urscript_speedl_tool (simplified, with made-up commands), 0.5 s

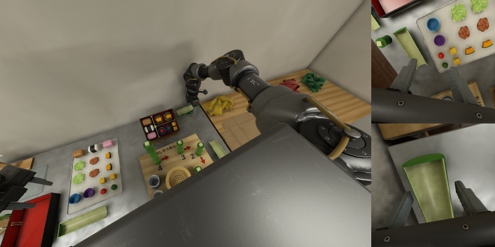R 45 669 605, 0 100 0, 40 0 -92, 72. L -474 457 42, 0 100 0, 24 0 97, 54. Base. Camera 711, 0 82 57, 100 0 0

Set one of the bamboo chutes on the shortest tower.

right: speedl(in_tool([0.002, 0.000, 0.001, 0.00, 0.00, 0.00]), a=5)
right: rq_move(163)
left: speedl(in_tool([0.000, 0.000, 0.000, 0.00, 0.00, 0.00]), a=5)
left: rq_move(130)
set_base([0.000, 0.000, 0.000])
